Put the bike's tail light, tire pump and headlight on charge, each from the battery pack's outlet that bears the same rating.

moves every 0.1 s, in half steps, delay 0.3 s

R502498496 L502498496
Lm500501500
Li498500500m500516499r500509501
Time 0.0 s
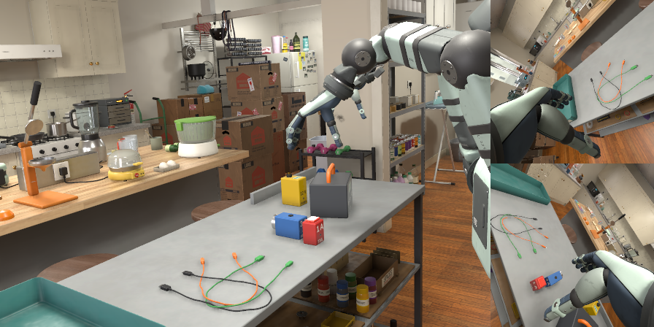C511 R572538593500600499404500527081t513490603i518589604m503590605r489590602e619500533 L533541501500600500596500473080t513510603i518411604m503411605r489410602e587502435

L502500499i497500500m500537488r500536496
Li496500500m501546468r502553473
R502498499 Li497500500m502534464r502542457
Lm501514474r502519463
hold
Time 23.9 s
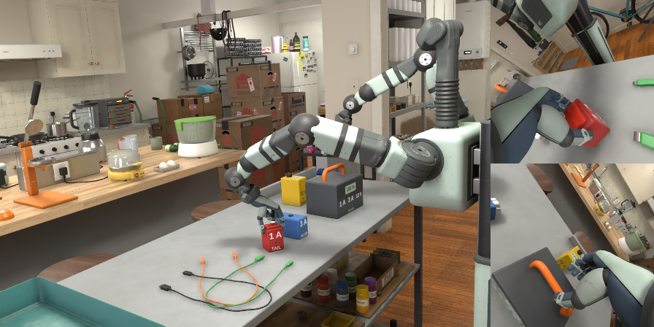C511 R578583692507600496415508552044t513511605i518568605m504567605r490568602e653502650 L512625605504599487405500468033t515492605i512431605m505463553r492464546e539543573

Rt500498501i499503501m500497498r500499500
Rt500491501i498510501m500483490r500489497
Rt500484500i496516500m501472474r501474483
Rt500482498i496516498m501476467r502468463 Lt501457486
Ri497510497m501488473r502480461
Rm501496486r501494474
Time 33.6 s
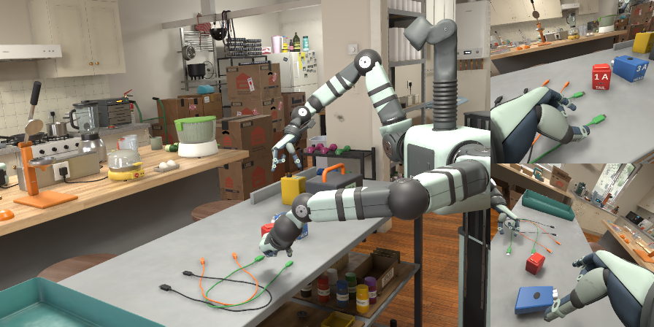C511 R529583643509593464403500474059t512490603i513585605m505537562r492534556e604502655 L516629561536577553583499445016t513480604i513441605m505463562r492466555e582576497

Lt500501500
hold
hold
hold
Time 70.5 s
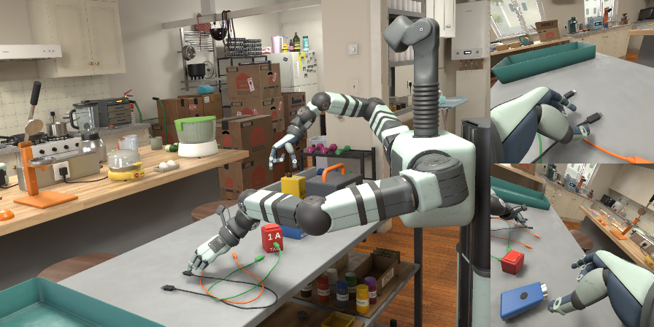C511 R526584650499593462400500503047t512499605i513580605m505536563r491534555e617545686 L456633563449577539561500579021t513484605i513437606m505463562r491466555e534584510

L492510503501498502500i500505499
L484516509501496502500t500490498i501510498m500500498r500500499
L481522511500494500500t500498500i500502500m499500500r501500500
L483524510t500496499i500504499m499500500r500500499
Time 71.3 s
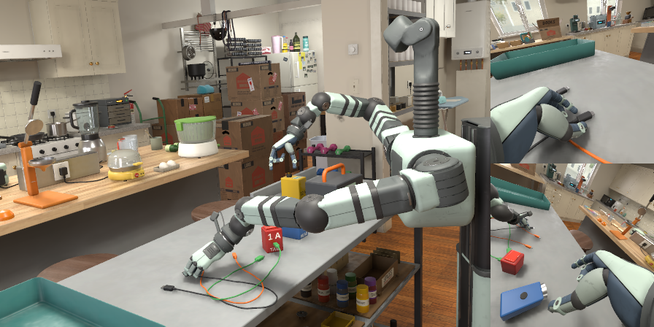C511 R526584650499593462400500503047t512499605i513580605m505536563r491534555e617545686 L450639566448577537558500582010t514476604i513445605m505464562r492466555e535586519

Lt499504500i500497500
Lt498504500
Li499496501
Rt500497500i500503500 Lt498501501i499498501
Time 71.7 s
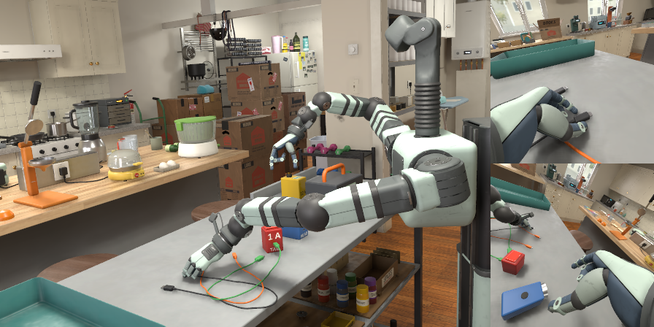C511 R527584649499593462400500503047t512499605i513580605m505536563r491534555e617545686 L450639566447576537558500582011t514478604i513445605m505464562r492466556e535586520

Rt500496500i500504500 Lt498497501i499502501
L503508498i500503500
Lt499495500i500504500
Lt498493500i500505500
hold
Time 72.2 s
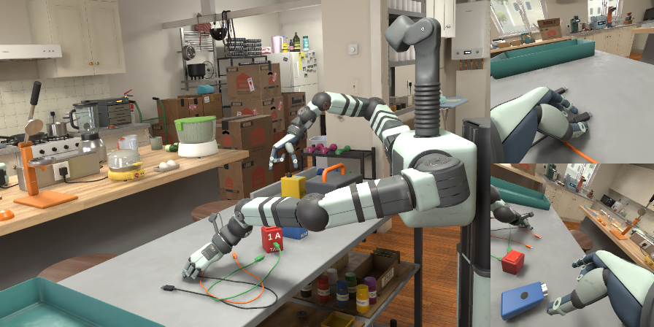C511 R527584650499593462400500503053t512495605i512584605m505536563r491534555e617545686 L450639566447576537558500582010t514477605i513445605m505463562r492466556e535586520

Lt498494499i500505500
Lt498493499i500506500
Lt498495499i500504499
Lt500489496i502511496m500500499r500500498
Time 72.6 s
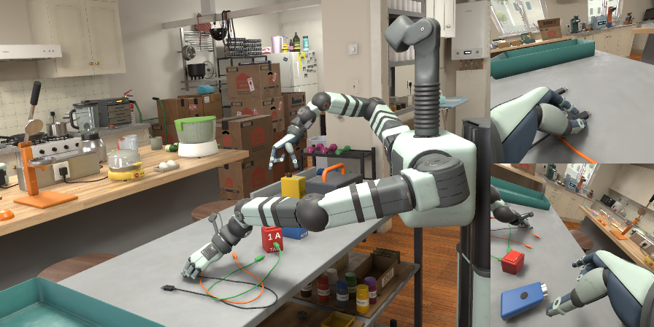C511 R527584650499593462400500503053t512495605i512584605m505536563r491534555e617545686 L449639566447576537558500582004t514472605i513448606m505463562r492466556e535586520

L503510500t501482493i503517492m500500497
Lt501480492i503519492r500500497
Lm500500497
L503504498t500482493m500500497r500500498
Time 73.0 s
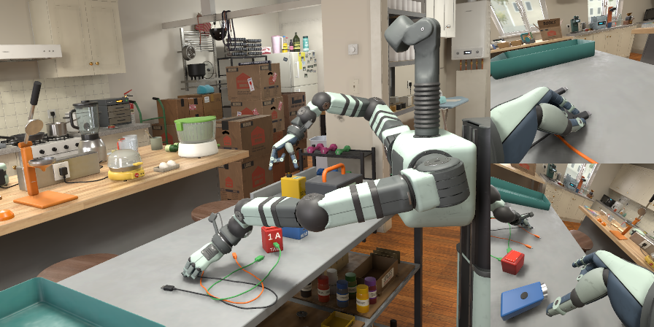C511 R527584650499593462400500503053t512495605i512584605m505536563r491534555e617545686 L450639566447576537558500582001t515470605i514450606m505463560r492466554e535586520

Lr500500498
L503500498m500500497r500500498
hold
Li501519492m500500498r500500498
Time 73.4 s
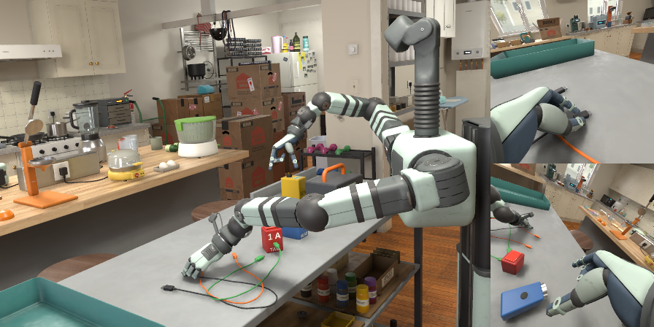C511 R527584650499593462400500503053t512495605i512584605m505536563r491534555e617545686 L450639566447576537558500582001t515469604i516449606m505463557r492466551e535586520

L503500498m500500498r500500498
L503498498
L502496496t502483493i494519491m500499498r500499498
L504490495t505483493i493519490
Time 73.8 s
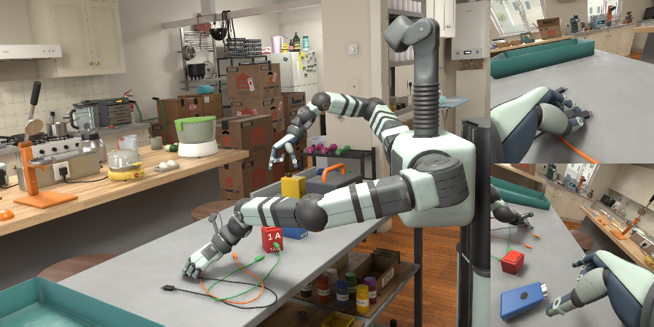C511 R527584650499593462400500503053t512495605i512584605m505536563r491534555e617545686 L450639567447576537558500582000t513469604i524451606m505463554r492466549e535586520

L506482495t508484493
L517470500500502500500t509487496i499513495r500499499
L531462502500506500500t505490497i500507498
L548460502500510500500t501489497i501506498
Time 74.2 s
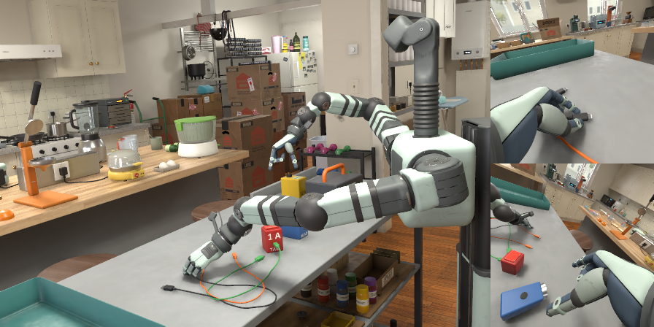C511 R526584650499593462400500503053t512495605i512584605m505536563r491534555e617545686 L450637566448577537558500582001t512471605i514451605m505462553r492465548e535585519

L564462503500512500500t498489497i501508498
L575464505500514500500t498488496i502511496e501512464
L575466505500514500500t498487495i502514495e503518473
L558476502500512500500t499486495i503516494e505514486
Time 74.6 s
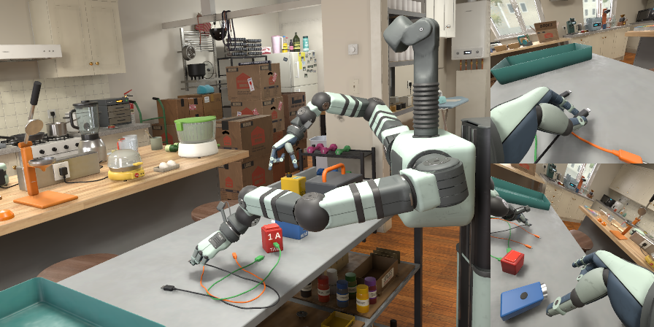C511 R527584650499593462400500503053t512495605i512584605m505536563r491534555e617545686 L460629567450577541563500578002t517470605i513449606m505462552r492464547e534584511

L538484502500508500500t500484494i503517493e504512495
L531488505500506500500t500486495i503516494e500496503
L530486510500508500500t499491497i502510497r500499500e488442501
L528488502t498492497i501509497e487414499
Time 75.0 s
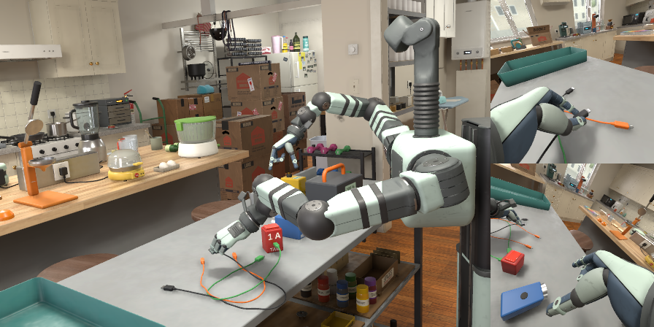C511 R527584650499593462400500503053t512495605i512584605m505536563r491534555e617545686 L472624569453576545570500572001t516470605i513449605m505462552r492464547e535587507

L524490492499502498500t498490497i501511496e494440499
L520492493t499488496i502513495e498476501
Lt500489496i502511496e498494501
Lt500491497i501509497
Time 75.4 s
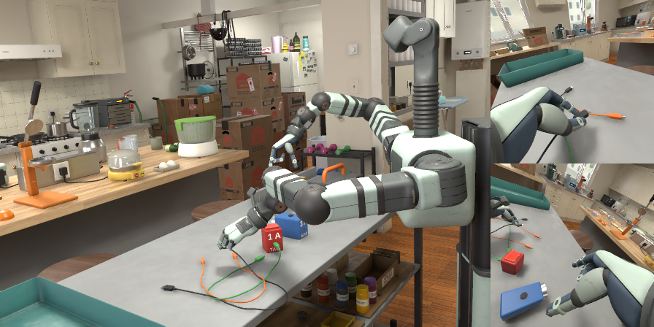C511 R527584650499593462400500503053t512495605i512584605m505536563r491534555e617545686 L478621570455576547573501569002t515471605i513449605m505462552r492463547e533575507

hold
hold
B499499501
B495494504
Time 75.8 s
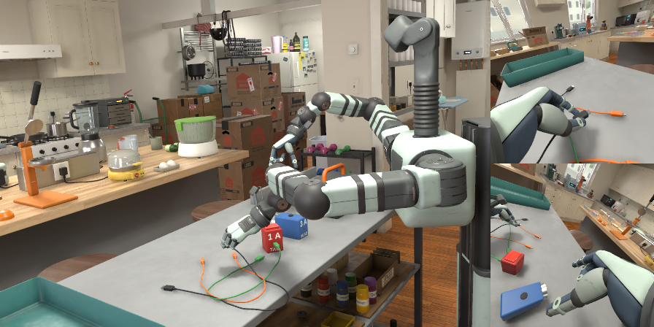C511 R526584650499593462400500503053t512495605i512584605m505536563r491534555e617545686 L478621570456577547573500569002t515471605i513450605m505462552r492463547e533574507

B489488509
B483481514
B477474518
B471468522
B467463526
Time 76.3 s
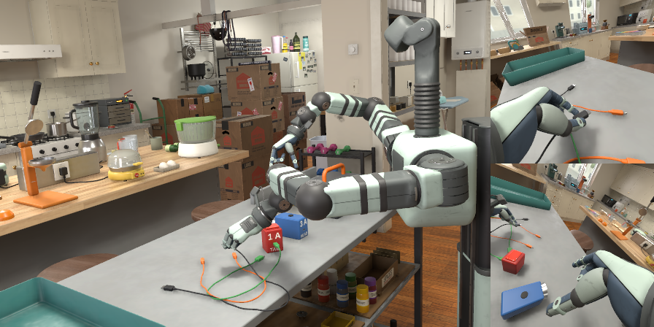C511 R528584650500593463400500501053t512495605i512584605m505536563r491534555e619545690 L481622569455577546571500570002t515471605i513450605m505462552r492463547e539574509

B464458530
B461454532
B458451534
B456450536
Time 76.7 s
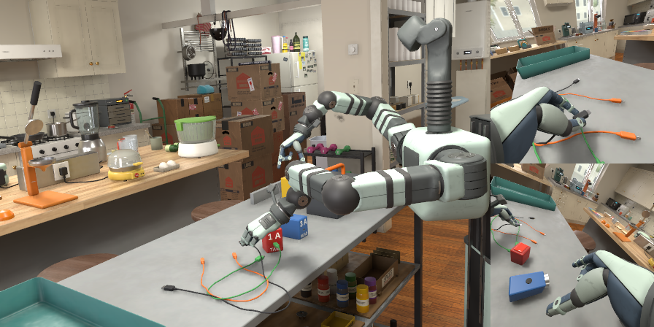C511 R538584657502593463400500493053t512495605i512584605m505536563r491534555e624545703 L499621573451576542565500576002t515471605i513450605m505462552r492463547e559574516

B455448537
B455448536
B456449536
B458451535
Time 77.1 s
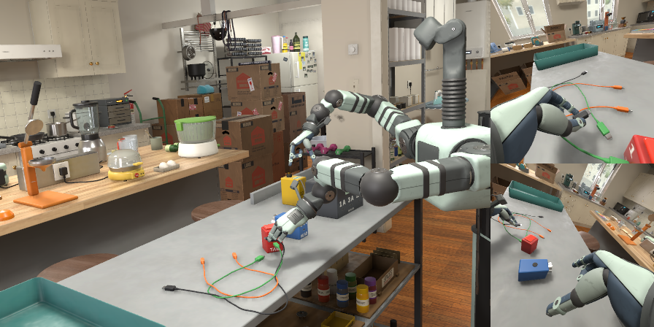C511 R549584667507593463402500482053t512495605i512584605m505536563r491534555e630545722 L519621578447577536557500582002t514471605i513449605m505462552r492463547e586574529

B460453533
B463457530
B466462527
B471467524
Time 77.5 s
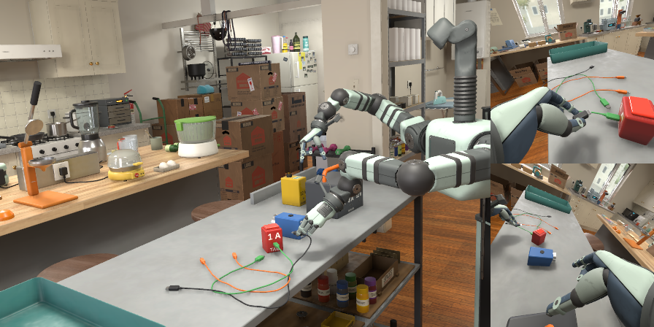C511 R559584678511593464404500472053t512495605i512584605m505536563r491534555e634545740 L539621587443577530548500588002t514471605i513449605m505462552r492463547e610574544

B476473520
B481479515
B487486510
B493492505
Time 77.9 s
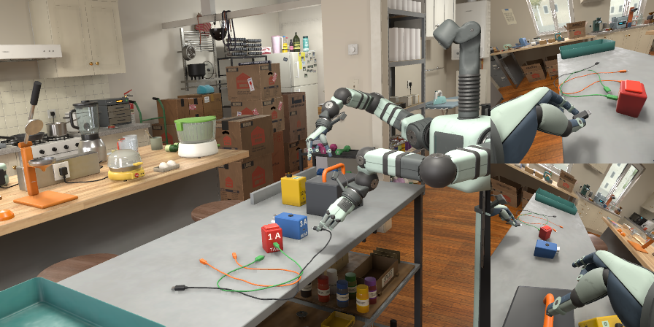C511 R565584685513593465406500465053t512495605i512584605m505536563r491534555e635544753 L551621593441577526542501591002t514471605i513449605m505462552r492463547e626574556

hold
hold
hold
hold
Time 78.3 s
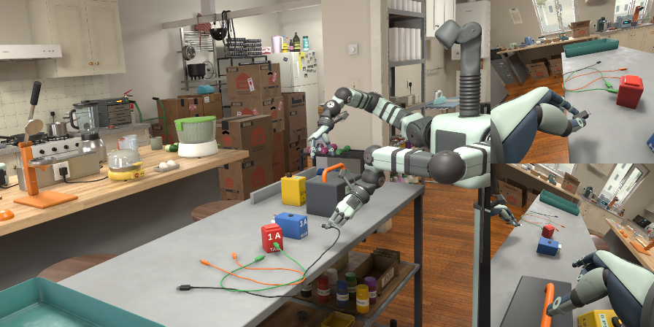C511 R567584688514593465407500463053t512495605i512584605m505536563r491534555e635544757 L555621595441577525539500592002t514471605i513449605m505462552r492463547e631574559

hold
hold
hold
hold
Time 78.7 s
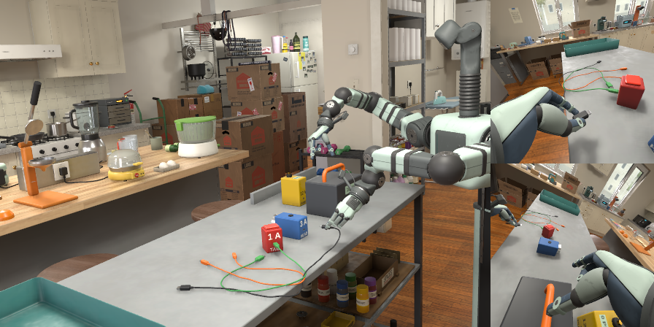C511 R567584688514593465407500463053t512495605i512584605m505536563r491534555e636545757 L555621595441577525539500592002t514471605i513449605m505462552r492463547e630574560

hold
hold
hold
hold
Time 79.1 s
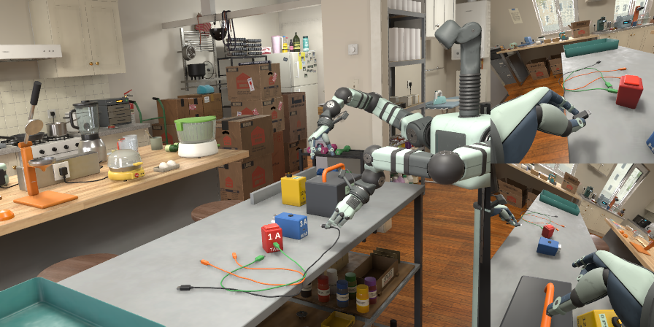C511 R567584688514593465407500463053t512495605i512584605m505536563r491534555e636545757 L555621595441577525539500592002t514471605i513449605m505462552r492463547e630574560

hold
hold
hold
hold
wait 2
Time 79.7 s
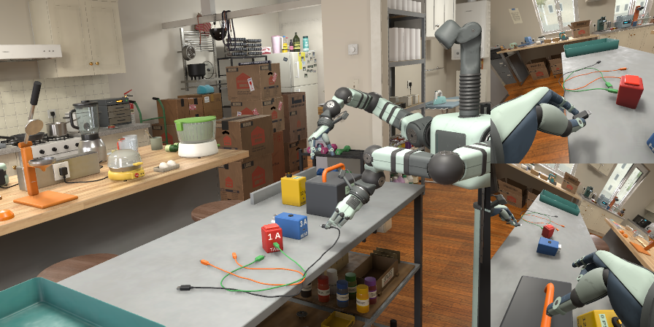C511 R567584688514593465407500463053t512495605i512584605m505536563r491534555e636545757 L555621595441577525539500592002t514471605i513449605m505462552r492463547e630574560

R497504490503504500500 L503500508500504500500
R490510480504508502500e481484484 L501504519500510500500e497492502
R477518462507514503500e466476470 L500512534500516500500e498480504
R467528447512522503500e451460449 L500516547499524498500e497476507
R459536433515528504500 L497520557500530497500e496488505
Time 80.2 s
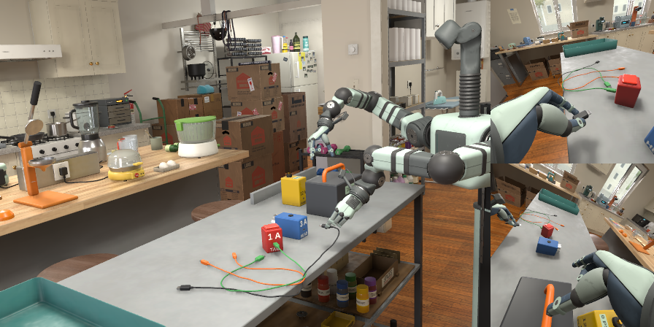C511 R565585685512593466406500467053t512495605i512584605m505536563r491534555e634543756 L555622598442577528544500590002t514471605i513449605m505462552r492463547e630573560

R454540422515530504500 L495524561500530497500
R451542419515532504500 L493524555499526498500t501489497i502511497
R451542422515532504500 L488522545500518500500t501491497i501509497
R452542424515532504500 L491520531500510500500
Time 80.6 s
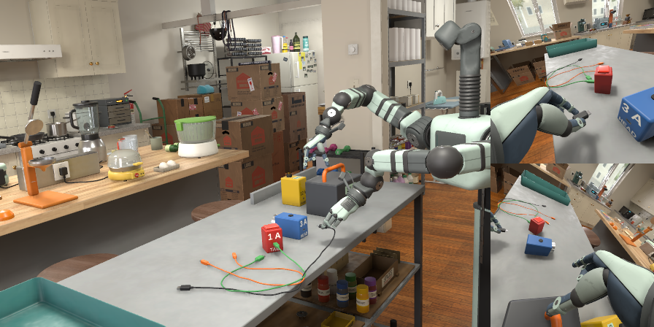C511 R555594670505597476401502488053t512495605i512584605m505536563r491534555e622532740 L554627611451578538561500579002t514471605i513449605m505462552r492463547e629571561

R452542424516532501500 L493514517
R451544422516532498500 L496506508500502500500
R451544422516530498500 L500502503
R456544426514528499500
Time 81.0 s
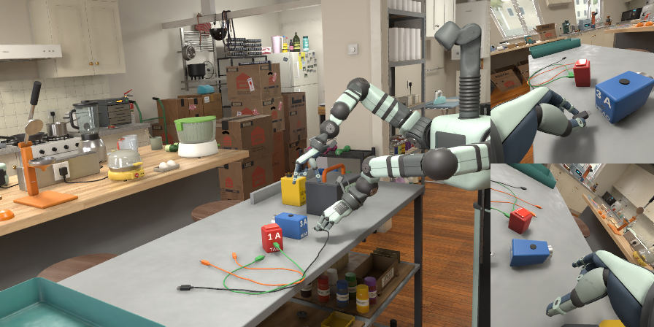C511 R543604654500599487401502513053t512495605i512584605m505536563r491534555e608527709 L551632617454578541567500575002t514471605i513449605m505462552r492463547e628572565

R461544432514526499500
R467540447510520500500
R476536460506512501500
R485526479503506500500
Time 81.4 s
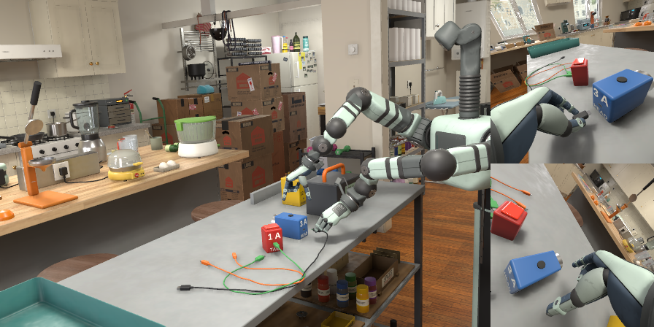C511 R533614639501600498406501533053t512495605i512584605m505536563r491534555e603538676 L551632617454578542567500574002t514471605i513449605m505462552r492463547e628572566

R493516490
R499506498
hold
hold
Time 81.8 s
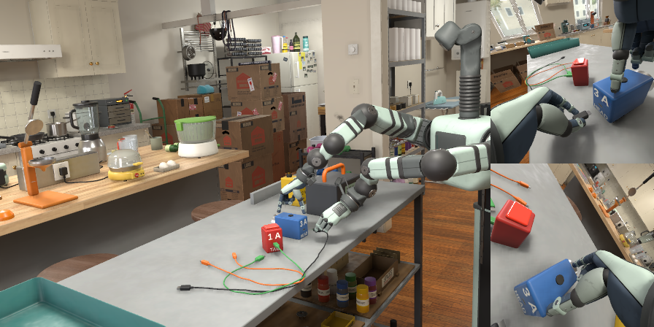C511 R529620634501600500407501537053t512495605i512584605m505536563r491534555e603548664 L551632617454578542567500574002t514471605i513449605m505462552r492463547e628572566

hold
hold
R501498504
L503498500
hold
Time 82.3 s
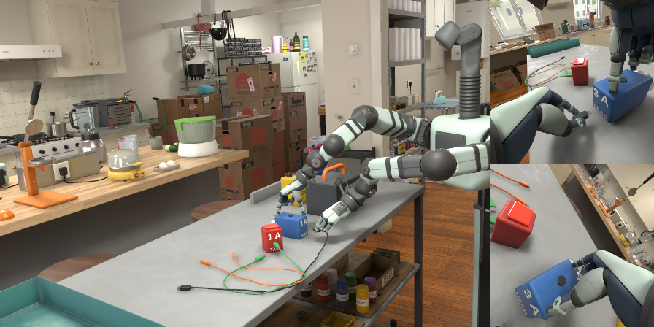C511 R529619634500600500407500537053t512495605i512584605m505536563r491534555e603549663 L551632617454578542567500574002t514471605i513449605m505462552r492463547e628572566

R504498502
hold
hold
hold
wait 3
